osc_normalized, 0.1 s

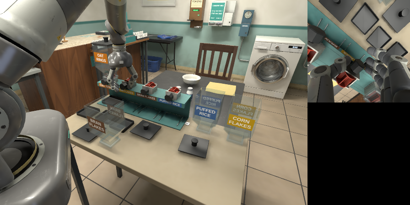R 409 505 163, 0 -1 -100, -97 24 0, 40, tips 0 -33 176, 30 30 178, 0 30 178, -30 30 178. Base. Camera 224 -300 512, 35 80 -48, 91 -40 0

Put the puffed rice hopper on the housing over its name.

[-0.038, -0.050, 0.064, -0.001, 0.002, -0.116, -0.10, 0.000, -0.048, 0.001, 0.000, 0.053, 0.002, 0.000, 0.049, 0.000, 0.000, 0.050, 0.001, 0.000, 0.000, 0.000]
